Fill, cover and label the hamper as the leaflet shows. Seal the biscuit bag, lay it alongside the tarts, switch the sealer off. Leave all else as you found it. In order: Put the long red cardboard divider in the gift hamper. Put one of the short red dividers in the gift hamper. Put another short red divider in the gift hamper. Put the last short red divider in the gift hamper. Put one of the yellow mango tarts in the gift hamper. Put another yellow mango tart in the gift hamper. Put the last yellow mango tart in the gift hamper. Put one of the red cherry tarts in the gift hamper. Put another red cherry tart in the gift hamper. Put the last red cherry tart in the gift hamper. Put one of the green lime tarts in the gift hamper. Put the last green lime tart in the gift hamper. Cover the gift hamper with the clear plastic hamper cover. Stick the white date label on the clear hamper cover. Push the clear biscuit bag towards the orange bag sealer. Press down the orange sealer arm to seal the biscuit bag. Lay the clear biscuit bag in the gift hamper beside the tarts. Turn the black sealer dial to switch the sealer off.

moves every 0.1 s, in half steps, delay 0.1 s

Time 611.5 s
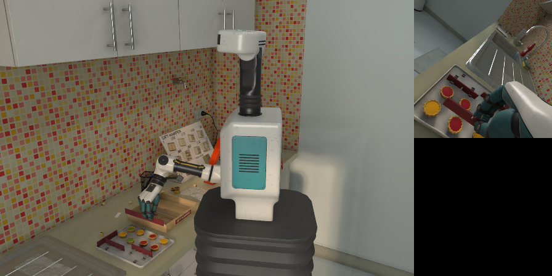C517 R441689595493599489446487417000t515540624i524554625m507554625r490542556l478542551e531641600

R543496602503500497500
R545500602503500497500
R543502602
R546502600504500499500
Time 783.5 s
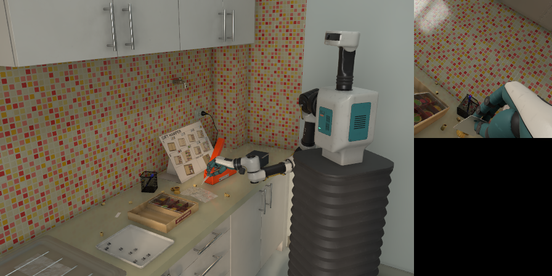C517 R501675663433572517430431519000t515540624i524551625m506554625r490542558l478542552e624659679

R505496504
hold
hold
hold
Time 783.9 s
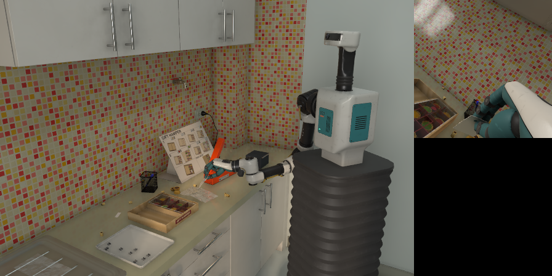C517 R500675662433572515430431518000t515540624i524551625m506554625r490542558l478542552e624659679

hold
hold
hold
hold
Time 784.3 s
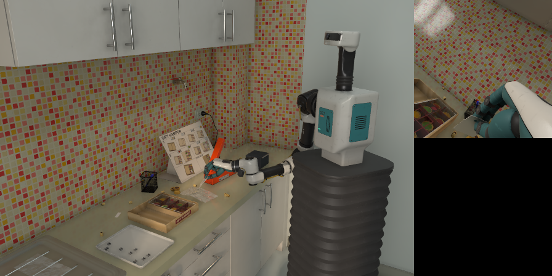C517 R500675661433572516430431518000t515540624i524551625m506554625r490542558l478542552e624659678

R482500490499506497500
R461504478499512496500
R437508463498518493500
R424512457499522491500
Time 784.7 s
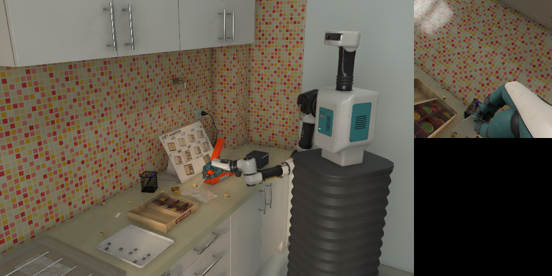C517 R495676659435573519430432522000t515540624i524551625m506554625r490542558l478542552e617662668

R412512448497526490500
R408512447497528490500
R414512449495526490500
R423512454497524490500
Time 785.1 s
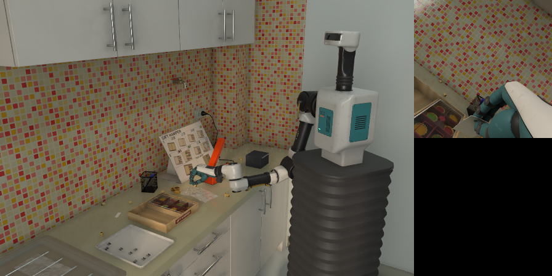C517 R478679650444578528431437536000t515540624i524551625m506554625r490542558l478542552e596661648

R445518464498518493500
R471528479499510496500
R492534493499504497500t501505498m500497498
R499532497
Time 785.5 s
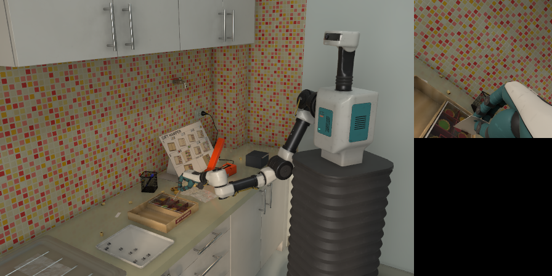C517 R468684644451581533432441544000t515540624i524551625m506554625r490542558l478542552e585656640

R503520499
hold
hold
hold
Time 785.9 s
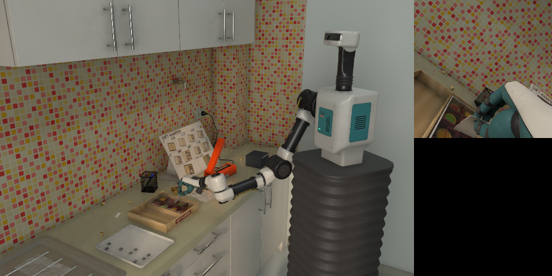C517 R468688644451581532432441545000t515540624i524551625m506553624r490542558l478542552e585656640

hold
hold
R504494499
hold
hold
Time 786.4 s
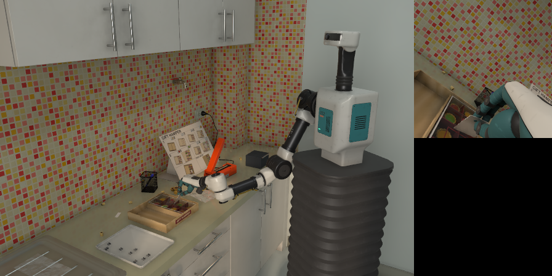C517 R468688644451581532432441545000t515540624i524551625m506553624r490542558l478542552e585656641

hold
R501498498499502502500
R501500498497504503500
R503500499495504502500
R503500499495504502500
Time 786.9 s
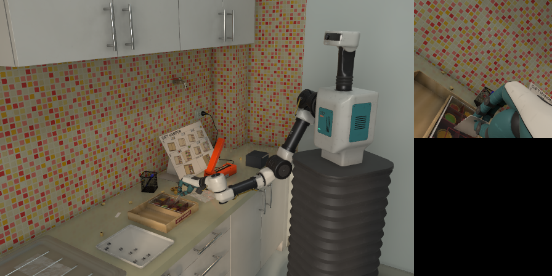C517 R468689644451581532434441547000t515540624i524551625m506553624r490542558l478542552e584656640

R503500499497504503500
R503500499497504503500
R503500499497504503500
R503500499495504502500
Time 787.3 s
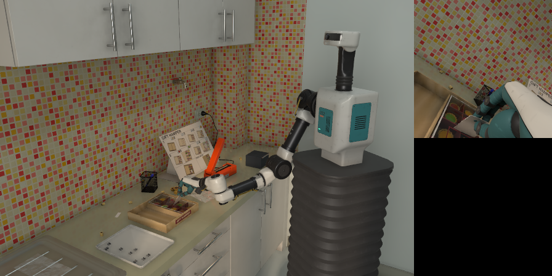C517 R468689644450581531436441550000t515540624i524551625m506553624r490542558l478542552e584656640

R501500498495504502500
R503500499497504503500
R503504499497504501500
R505508498496502499500
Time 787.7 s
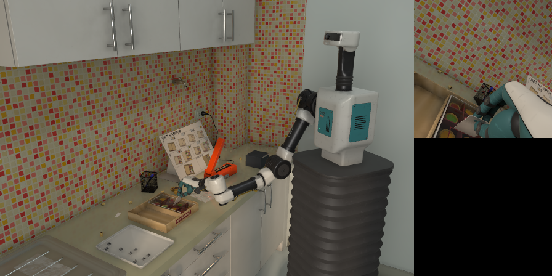C517 R468690644450581530439442554000t515540624i524551625m506553624r490542558l478542552e583655639

R506510496493502491500
R509510493490500486500
R509508493489500483500
R510508495489500483500
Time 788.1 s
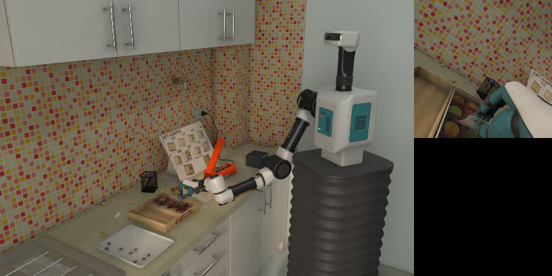C517 R470693642457586525435450557000t515540624i524551625m506553624r490542558l478542552e583655638

R508508496489500483500
R503506497489500482500
R501506498489500482500
R502506501487500483500
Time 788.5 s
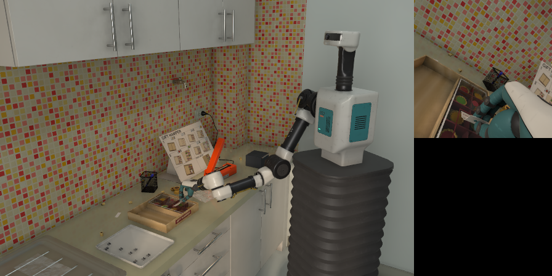C517 R471696642469594517429465561000t515540624i524551625m506553624r490542558l478542552e581654637

R504506501487500483500i498496499m500498500
R502502501489500483500
R500500500489500482500
R500500500489500482500t500504499i500498499m500499499l501499501
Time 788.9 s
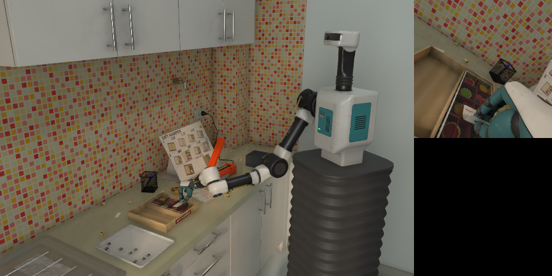C517 R471698642479597510426478563000t515540624i523550626m506553625r490542558l478542552e578652638

R500498500489500482500r500500501
R500500500489500483500r500499501l500499502
R500500500487500483500r500499501
R500500500488500481500
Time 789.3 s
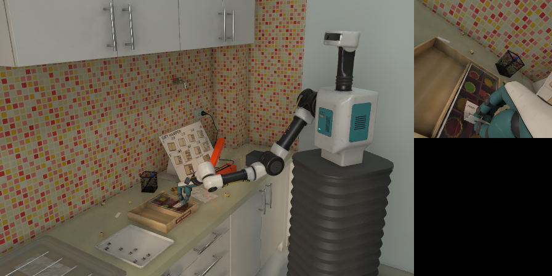C517 R471699642491600502424492564000t515540624i524551625m506554625r490542559l478540554e574649638

R499500502489500482500
R499500502489502483500
R499500504489502483500
R497500501487500483500
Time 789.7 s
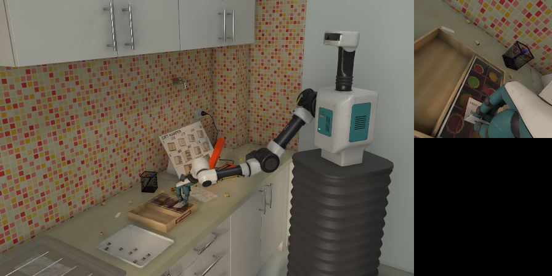C517 R471700642504600494424507565000t515540624i524551625m506554625r490541559l478540554e568645639

R497500501489500483500
R499500502491500484500
R501504503494500487500
R502506501496500494500
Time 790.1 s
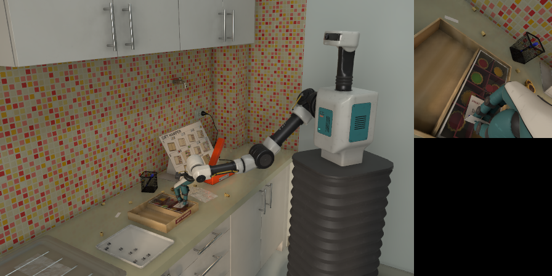C517 R470701642514598487426519564000t515540624i524551625m506554625r490541559l478540554e563641640

R503504499
R503500499498500499500
hold
R503496499
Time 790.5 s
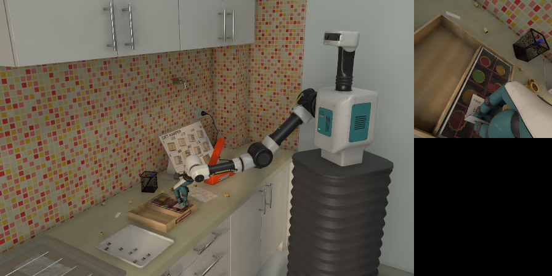C517 R470702642516598485426521564000t515540624i524551625m506554625r490541559l478540554e562640640

hold
R502496501t500502500i499499500m500499500
R499496502t501500500i500499500m500499500
R497496503t500498500i500502500m500502500
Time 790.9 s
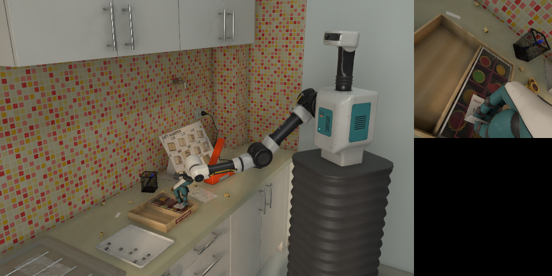C517 R470702642516598486426521564000t515540624i524551626m506554625r490541559l478540554e562640640

R496496505t500496500i501507501m500505500
R496496505t500489500i500514500m500511500r500500502l500500501
R494496504t500484499i500516500m500511500r500499504l501499503
R495496502t500485499i501512499m500508500r500499505
